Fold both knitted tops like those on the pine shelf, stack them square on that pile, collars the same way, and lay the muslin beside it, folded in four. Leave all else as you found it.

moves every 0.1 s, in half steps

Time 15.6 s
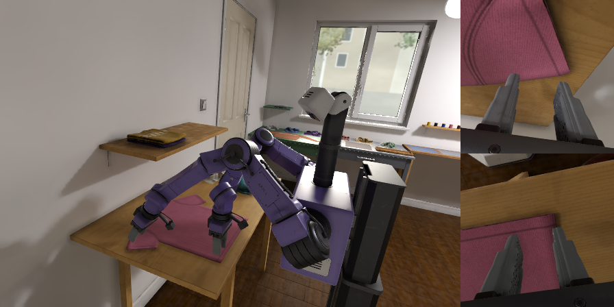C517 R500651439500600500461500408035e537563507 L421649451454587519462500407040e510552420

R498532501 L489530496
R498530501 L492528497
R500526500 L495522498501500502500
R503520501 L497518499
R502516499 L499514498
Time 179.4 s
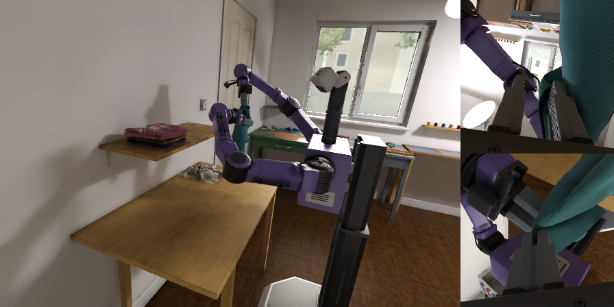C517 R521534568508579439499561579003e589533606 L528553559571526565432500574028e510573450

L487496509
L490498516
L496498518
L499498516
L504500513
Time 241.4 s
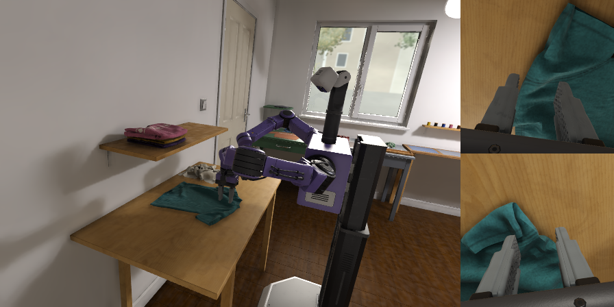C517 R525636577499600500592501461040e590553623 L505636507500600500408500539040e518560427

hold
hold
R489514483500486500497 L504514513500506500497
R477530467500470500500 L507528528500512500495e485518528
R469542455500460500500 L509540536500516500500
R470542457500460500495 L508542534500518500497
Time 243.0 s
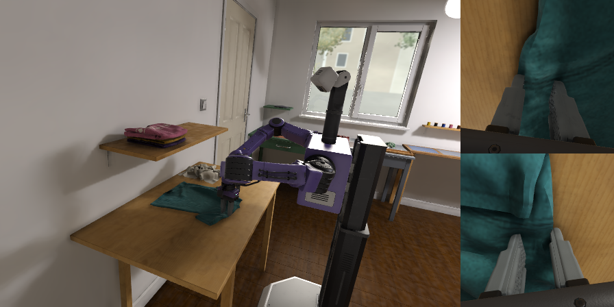C517 R517658565500600499599500513029e575565613 L507659516500600499419501559029e512571440

hold
R500500500500500500497 L502502499500500500497
L500502500
R498502501500500500497
hold
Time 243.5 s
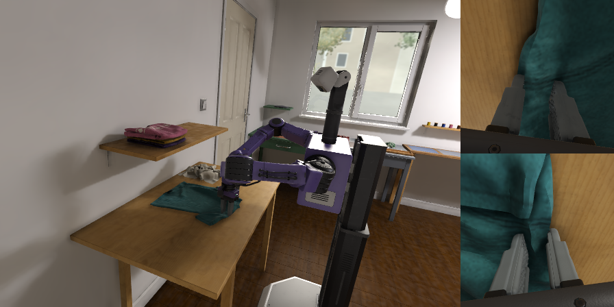C517 R517658565500600499599500513024e575565613 L507659516500600500419500559029e512571439

hold
hold
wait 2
R500500500500500500503
hold
hold
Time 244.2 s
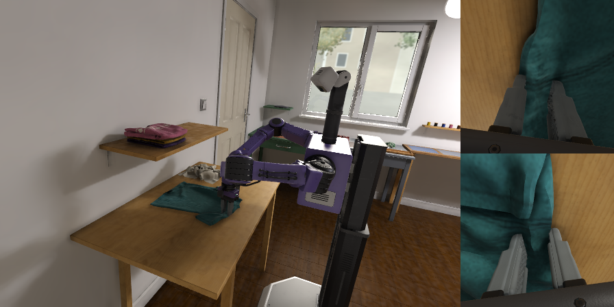C517 R517658565500600499599500513026e575565613 L507659516500600500419500559027e512571439

R500502500500500500497
hold
hold
hold
hold
hold
R498500501500500500503
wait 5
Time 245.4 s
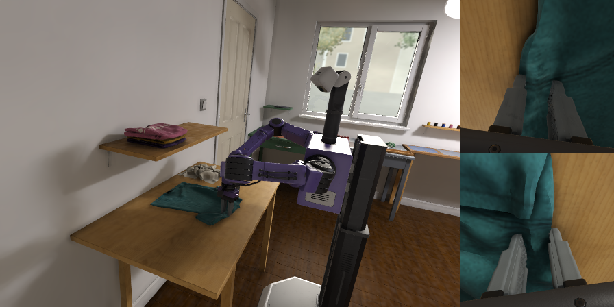C517 R517658565500600499599500513027e575565613 L507659516500600500419500559027e512571439

R500502500500500500497
hold
hold
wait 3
R500500500500500500503
hold
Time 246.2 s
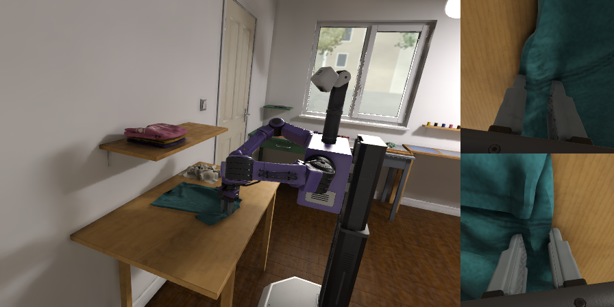C517 R517658565500600500599501513027e575565613 L507659516500600500419500559027e512571439

hold
R500502500500500500497
hold
hold
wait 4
R500500500500500500503
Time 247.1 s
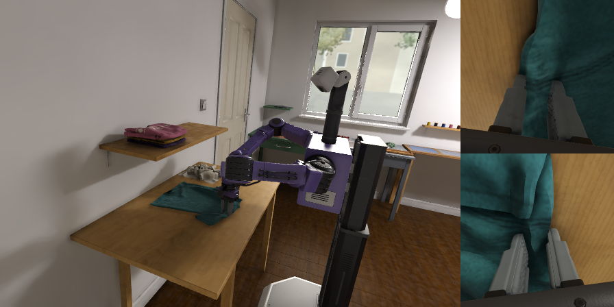C517 R517658565499600500599501513024e575565613 L507659516500600500419500559027e512571439

hold
hold
R500502500500500500497
hold
hold
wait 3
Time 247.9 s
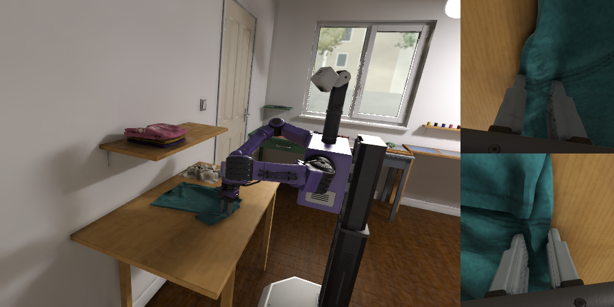C517 R517658565499600500599501513024e575565613 L507659516500600500419500559027e512571439

R500500500500500500503
hold
R498500501500500500495 L498502501500498500496
R496502500
R495502498500500500492 L496502502500500500495
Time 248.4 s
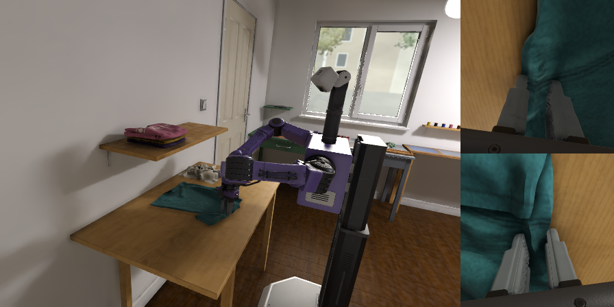C517 R517658565499600500599501513022e575565613 L507659517500600500419500558023e512571440

R493502499 L495502503
R493500499500500500496 L494502505500500500496
R493500499 L492502506
R493502499500500500496 L492502506500500500496
R491502500 L493502504
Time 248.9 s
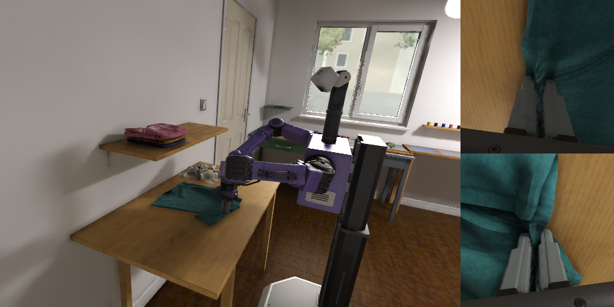C517 R516658565499600500599501513010e574565612 L506659518500600500419500558010e512571441

L495502503
R496502500
R497502499
hold
R497502499498500501497 L498502501500500500497
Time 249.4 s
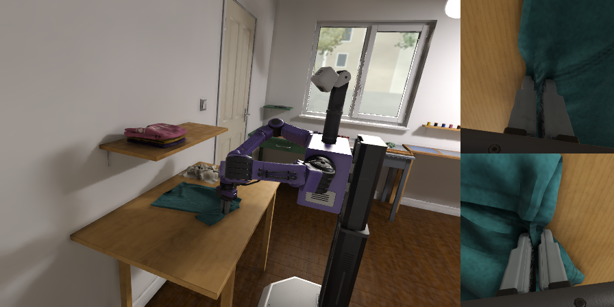C517 R515658565499600500599501513010e574566611 L505659518500600500419500558010e512571441

L498502501500500500506
R498502501 L498502501
hold
R498502501500500500495 L498502501499500498495
hold
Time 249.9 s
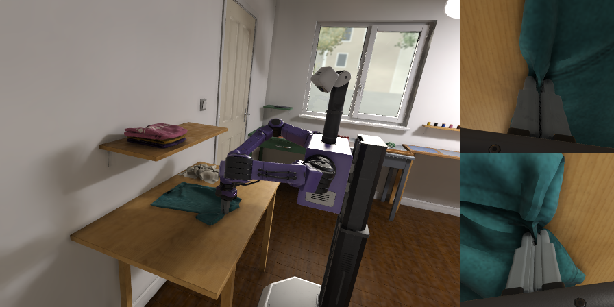C517 R514658565499600499599501513003e574566612 L505659518500600500419500558006e512571441

hold
hold
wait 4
R504488503500504500500 L502488499500502500500
R509474504500506500500 L503474496
R518466504500508500500 L507466492500504500500
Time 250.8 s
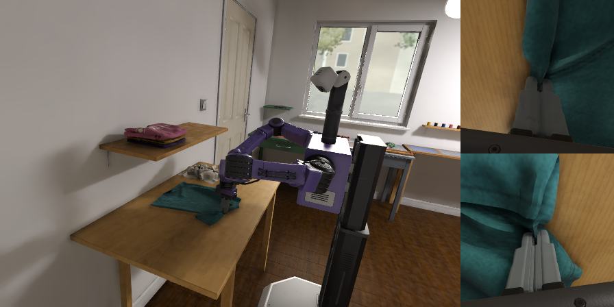C517 R515656566499600499599501511003e575565613 L505656518500600500419500559003e512570441

R528468502500508500500 L513468489500506500500e505490479
R541472497500512500500e523470515 L522474482500510500500
R555478493499516498500e523474515 L530478476500512500500
R565484487501518497500 L539484471500512500500
R573490481501518497500 L546488470500512500500
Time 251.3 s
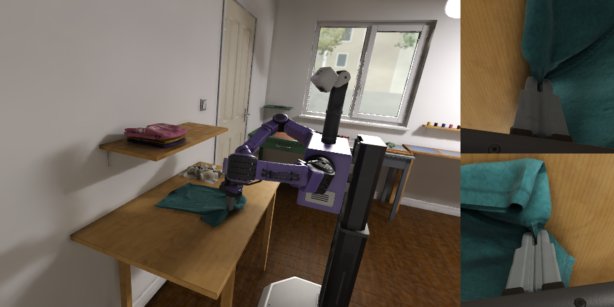C517 R526650564499600499600501500003e580559617 L511651513500600500424500565003e513568434

R571494480500516500500 L547494472500510500500
R564498481500512500500 L543500479499508498500
R556504483500508500500 L538504483
R552508483499506498500 L536508487500504500500
R547512483499506498500 L533512486500504500500e503510492
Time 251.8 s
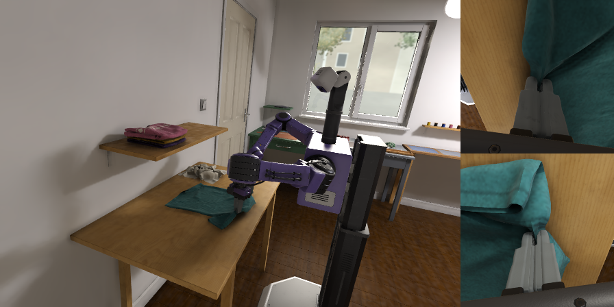C517 R540651560499600499600501491003e585557620 L521651508500600500428500569003e515567430

R543514483499508498500 L531514487e502512490
R530510487 L521510492
hold
hold
L500500500500502500500
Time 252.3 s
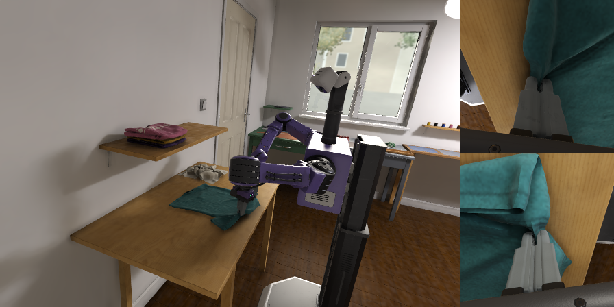C517 R545652558499600499599500488003e585557620 L524653507500600500428500570003e515568429

hold
hold
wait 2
R503514501 L502514499
R504528500 L504526498
R506532499 L504530496
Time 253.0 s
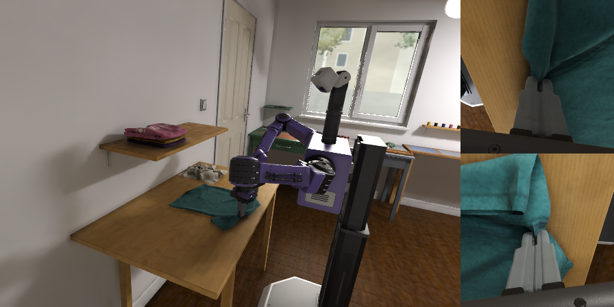C517 R545654558500600499599500488003e585559620 L524655507500600500429500570003e515569429

R506526499500500500510 L504524496500500500510
R508514498 L508512494
R512506496501500502519 L510506493500500500516
R514500497 L512500492
R516500496500500500513 L513500491500500500513
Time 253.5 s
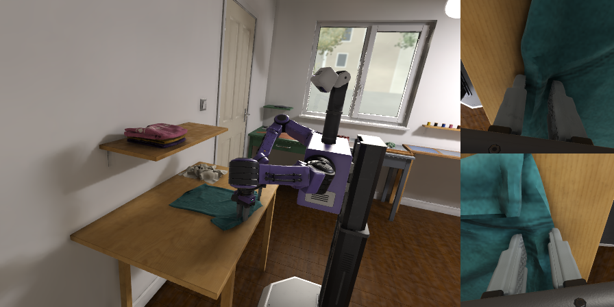C517 R547658557499600500599501488027e584560620 L526658505500600500429500570027e515570429

R516500496 L515500490
R518494496 L514494488
R519464497 L514464488e510488479
R518432500 L512432487500498500500e516472474
R508418507500508500500 L510420493500492500500e517464476
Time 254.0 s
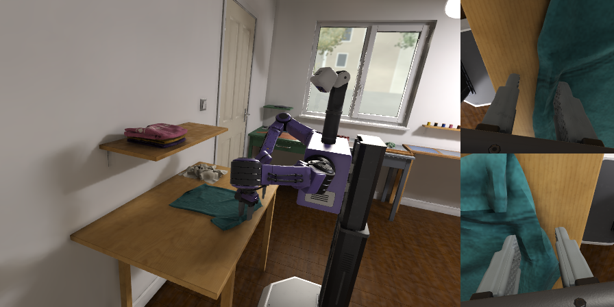C517 R551652557499600499599501488040e587557622 L529652503500600500429500570040e517568425

R496426511500514500500 L503426496500484500500e516460483
R479440517500520500500 L496434502498478501500e512466492
R462448523500522500500 L489440505497476499500
R446454531501522497500 L485446505499476498500
R432460538501522497500 L479454508499478498500
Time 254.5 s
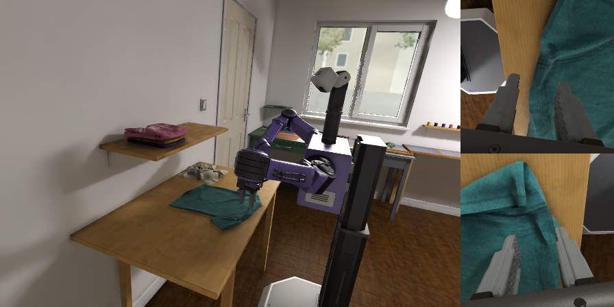C517 R546638561499600499597501474040e593551624 L528637503500600500419500558040e520560422

R415470545500522500500 L472464512500478500500
R409480546500520500500 L469474513500478500500
R434492533500514500500 L476486510
R466496517
R493500504501502502500 L498498501500498500500
